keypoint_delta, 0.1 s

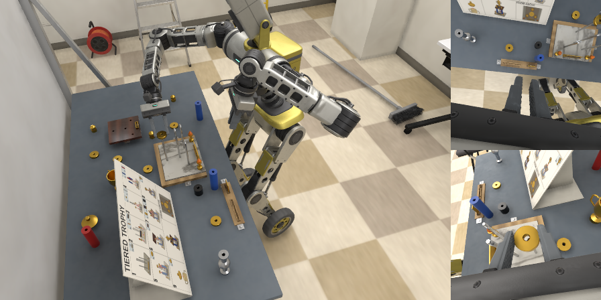R -288 923 965, 21 65 -73, -96 0 -27, 37. L -4 701 769, -27 96 -5, -18 0 98, 13. Base. Camera 1106, -3 73 68, 100 4 0

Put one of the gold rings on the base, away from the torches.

R498503499491500499511500503 L500500500 B500500500
